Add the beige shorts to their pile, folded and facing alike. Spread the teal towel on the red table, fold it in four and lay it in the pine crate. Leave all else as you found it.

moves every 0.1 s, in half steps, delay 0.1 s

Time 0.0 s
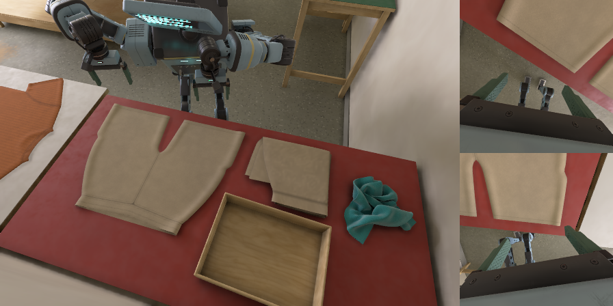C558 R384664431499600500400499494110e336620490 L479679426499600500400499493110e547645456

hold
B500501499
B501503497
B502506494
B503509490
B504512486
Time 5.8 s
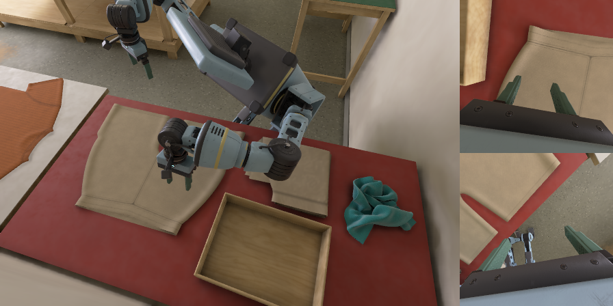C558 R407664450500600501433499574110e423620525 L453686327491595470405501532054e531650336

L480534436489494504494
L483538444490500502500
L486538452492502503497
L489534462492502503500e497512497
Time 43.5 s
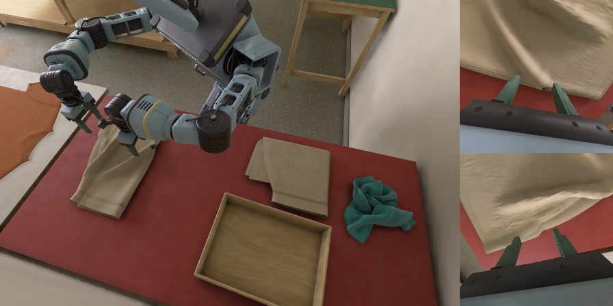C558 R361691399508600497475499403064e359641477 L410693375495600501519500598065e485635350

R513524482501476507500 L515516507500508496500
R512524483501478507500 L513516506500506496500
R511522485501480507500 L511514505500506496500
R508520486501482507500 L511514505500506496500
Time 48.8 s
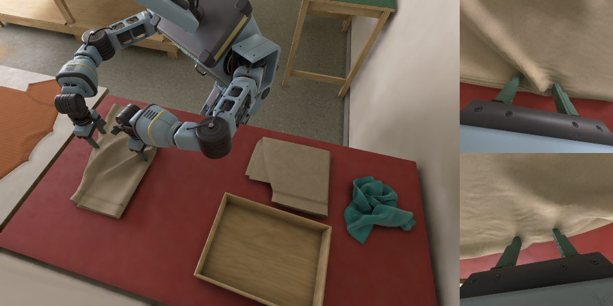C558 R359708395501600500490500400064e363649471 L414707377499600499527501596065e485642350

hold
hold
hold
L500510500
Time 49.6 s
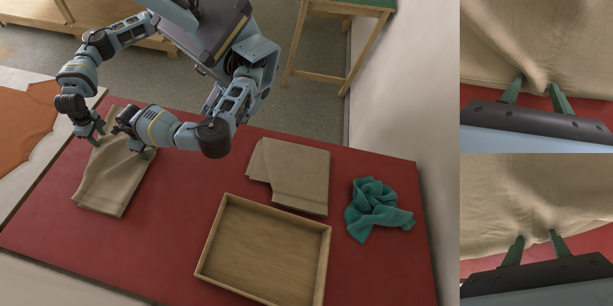C558 R359708395501600500490500400051e363649471 L414707377500600500528501596051e484642350

hold
R498510499500500500494 L501510498500500500494
hold
hold
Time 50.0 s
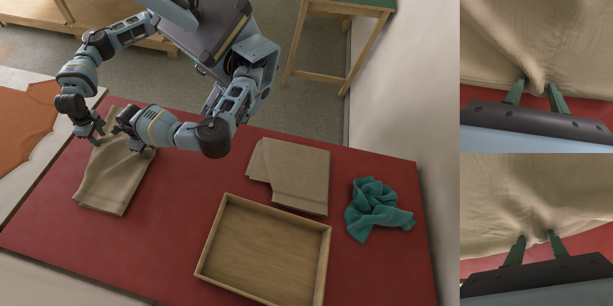C558 R359708395501600500490500400045e363649471 L414707377499600499528501596046e485642350

L500508500
R500508500500500500494 L500508500503500499494
hold
R498510499
L503510499
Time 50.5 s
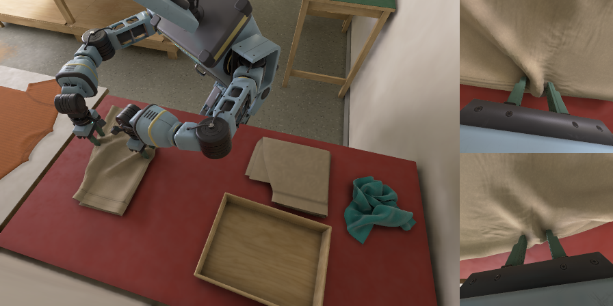C558 R359708395501600500490500400040e363649471 L414707377499600500528500596040e485642350

R498510499500500500493 L503510499501498498493
hold
L500508500501500498500
hold
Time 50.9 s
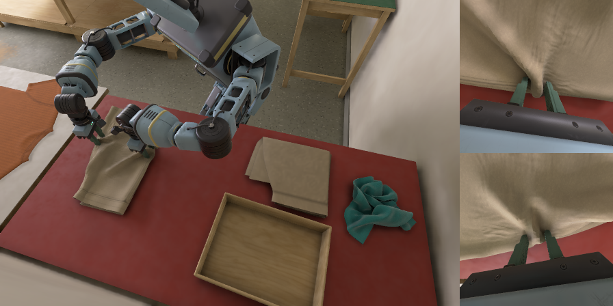C558 R359708395501600500490500400033e363649471 L414707377499600500528501596034e485642350

R500508500499500502494 L501510498501500498494
hold
R498510499
hold
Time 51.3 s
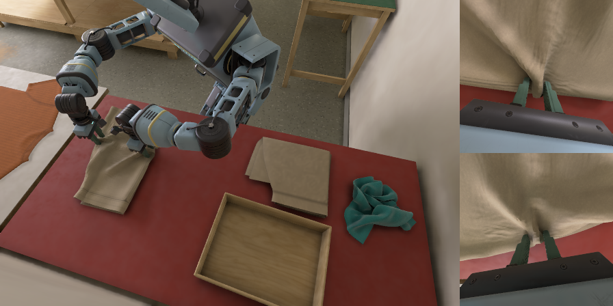C558 R359708395500600499490499400028e363649472 L414707377499600500528501596028e484642350

R498510499502500501493 L502508501501500498494
hold
L501510498
R497510501500500500500
R497508501500500500494 L503510499500498500493
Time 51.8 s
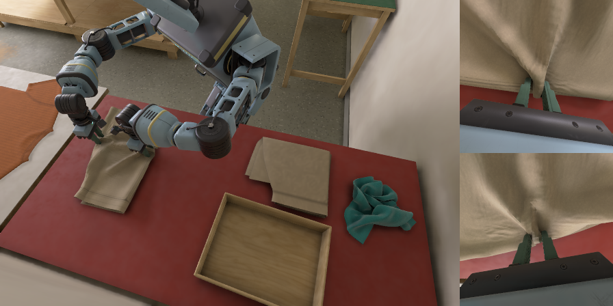C558 R359708395500600500490500400022e363649471 L414707377500600500528500596023e484642350

hold
R498510499 L503510499501500498500
hold
R498510499500500500492 L502510501501500498493
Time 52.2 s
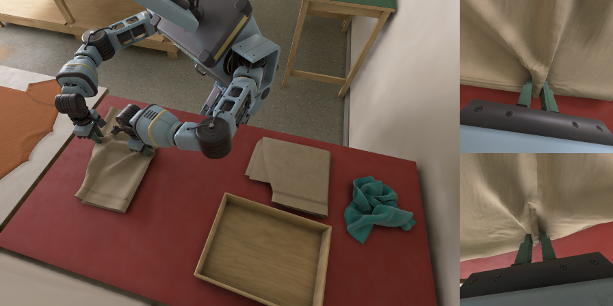C558 R359708395500600500490500400017e363649471 L414707377499600499528501596017e485642350

hold
R497510501500500500494 L501508498501500498494
R497510501500500500494 L501510498501500498494
hold
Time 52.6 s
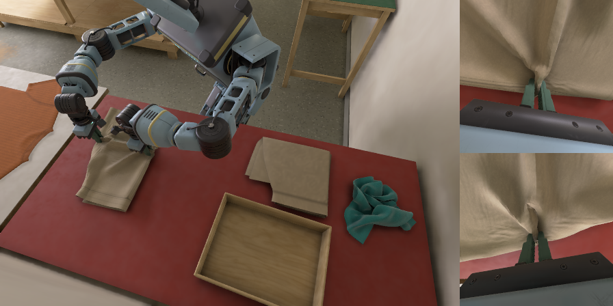C558 R359708395501600499490499400008e363649471 L414707377499600500528501596009e485643350

R497510501 L503508499
hold
L503510499
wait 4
R497496501499500502500 L501496498
R497482501 L501482498498500499500
R497468501497502503500 L500470500496500500500
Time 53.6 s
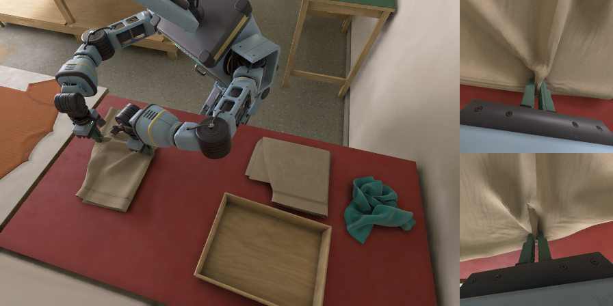C558 R358706395500600499490499401008e362648472 L414705377499600499528501596008e485642350

R500458500494502504500 L500460500493502501500
R502450501494500504500 L500452500493502501500
R500444500492502503500 L498446499493502501500
R500440500493502501500 L498444499493502501500e498462504
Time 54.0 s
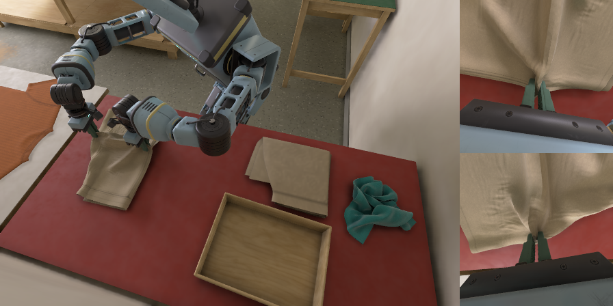C558 R359696395498600494489494401007e360643475 L414695377498600494529506596008e485637350

R500438500492502503500e493466515 L498440499493500501500
R500436500492502503500e495462515 L499436497491500500500
R500432500492502503500 L498434499490502502500
R502430501492502503500 L498432499490502502500
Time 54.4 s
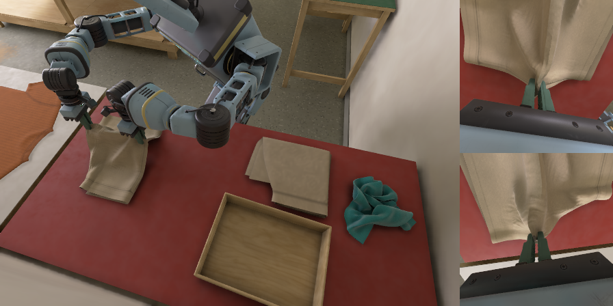C558 R359682395496599488488487402007e359636478 L413682377497599488529513595008e484628352

R501430503492502503500 L499432497490502502500
R499428502488502503500 L497428497488502501500
R500428500486502502500 L496428498486504502500
R502428501483504503500e495466520 L495428498483504503500
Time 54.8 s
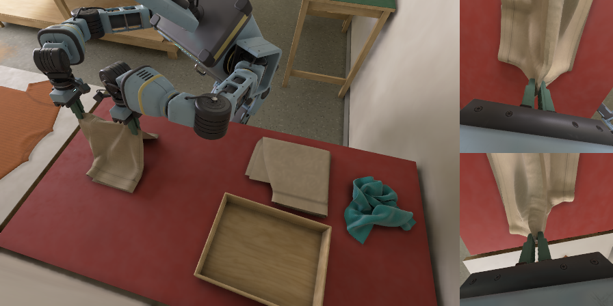C558 R359667395494598480486479403007e358630481 L413667377495598479531521593008e484620354

R501428503483504503500e496466524 L496430494483504503500
R499428502483504503500e496470523 L496430494483504503500e500456520
R499430502486504502500e498474519 L495430496483504503500e500458520
R499432502486504502500e499474517 L495432496484504502500e500460520
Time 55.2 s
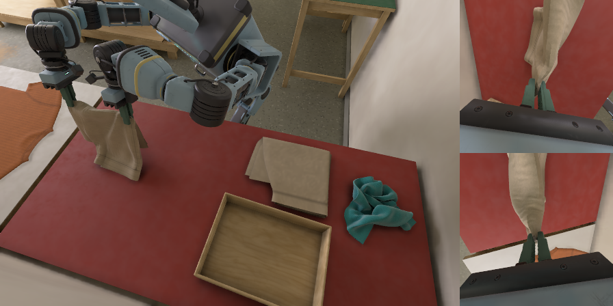C558 R359651395491594468484467407007e358623486 L412651375492594468533533588008e483611358

R501438503486502502500e499476517 L496438494486504502500e498466519
R501440503486502502500 L494440493486504502500e501468518
R498444504488504503500 L496444494488502503500e501470518
R499448502488504503500 L495448496488502503500
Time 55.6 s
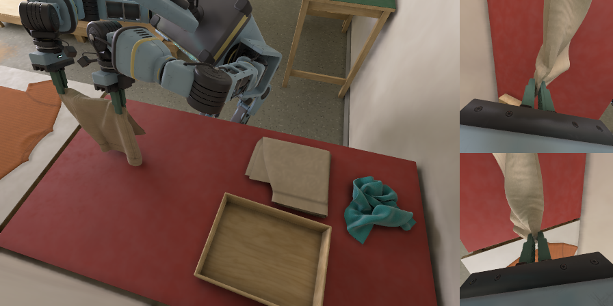C558 R359638396488590459483458411007e358618489 L411638374489590459535542584008e483604362

R499454502488502501500 L496452494488502501500
R499460502490502502500 L496460494490502502500
R499468502493502501500 L497468497492502503500
R500480500 L499480497
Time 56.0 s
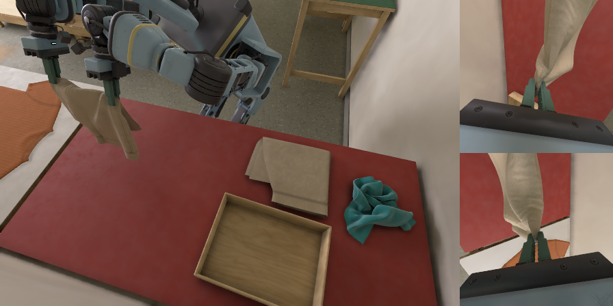C558 R359630396486587453482451415007e358615491 L410630373487587453535549580008e483600365

hold
R500500500499500502500
hold
hold
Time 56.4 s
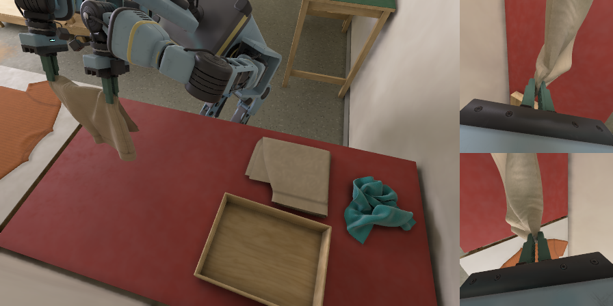C558 R358629396486587453482451415007e358615491 L410629373487587452535549580008e483600365

hold
hold
B499501501
B497503505
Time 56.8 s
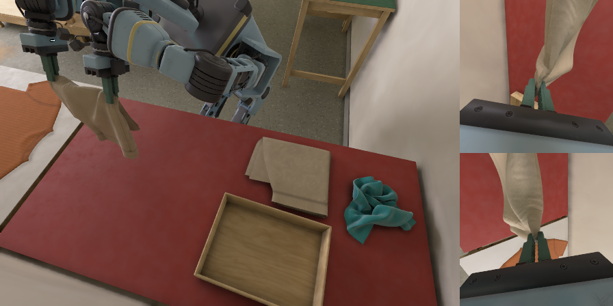C558 R359629396486587453482451415007e358615491 L410629373487587452535549580008e483600365

B493507513
B488512522
L504498500 B483517531
B478522538
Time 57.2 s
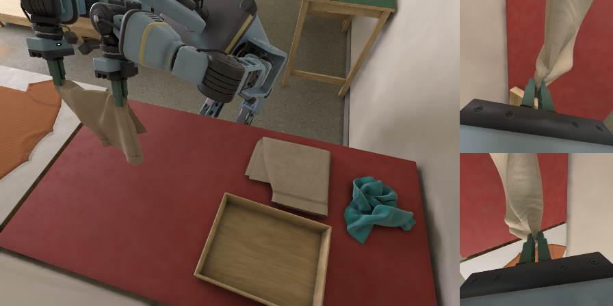C558 R371629388489587452487451414007e365615483 L424629368490587451530549582008e497600365

B474525545
B471528552
B468530557
B465533561
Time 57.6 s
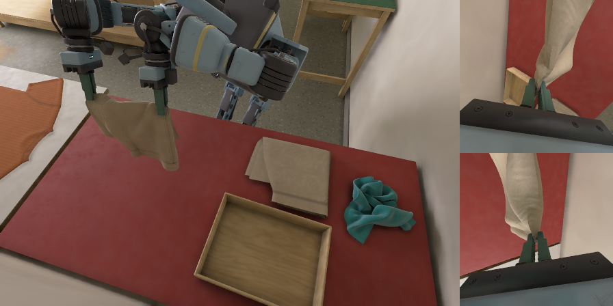C558 R404629372496587451500451413007e384615464 L460629360497587451518549585008e533600368

B463534564
B462535566
B462535567
B462535566
